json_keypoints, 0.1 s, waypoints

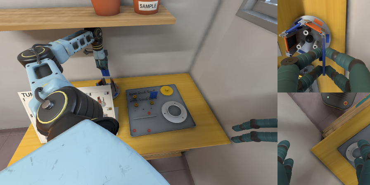R 402 -98 1161, 0 0 -100, -29 96 0, 112, tips 19 -66 131, 19 66 131, -19 66 131, -19 -66 131. L 317 674 1011, 0 0 -100, 63 77 0, 0, tips 19 8 130, 19 -8 130, -19 -7 131, -19 8 131. Base. Head 49 50. Camera 103 61 1468, 42 49 -77, 76 -65 0
{"right": {"points": [401.9, -97.9, 1281.0, 421.1, -161.1, 1161.1, 382.4, -35.3, 1160.9], "thumb": [18.6, -65.9, 131.2], "index": [18.6, 65.7, 131.2], "middle": [-18.6, 65.7, 131.2], "ring": [-18.6, -65.7, 131.2]}, "left": {"points": [316.6, 673.9, 1130.7, 322.8, 681.8, 1010.7, 310.2, 666.4, 1010.7], "thumb": [18.7, 7.6, 130.3], "index": [18.6, -7.9, 130.4], "middle": [-18.6, -7.4, 130.8], "ring": [-18.6, 8.2, 130.8]}, "base": [0.0, 0.0, 0.000], "head": [0.863, 0.871]}

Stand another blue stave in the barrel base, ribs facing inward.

{"right": {"points": [401.6, -97.9, 1281.1, 420.9, -161.0, 1161.1, 382.1, -35.2, 1161.0]}, "left": {"points": [315.9, 673.2, 1115.1, 322.5, 681.2, 995.1, 309.6, 665.9, 995.0], "thumb": [18.7, -3.3, 125.0], "index": [18.6, 9.3, 121.0], "middle": [-18.6, 9.9, 121.2], "ring": [-18.6, -9.6, 121.5]}, "base": [0.1, 0.3, -0.001], "head": [0.860, 0.870]}
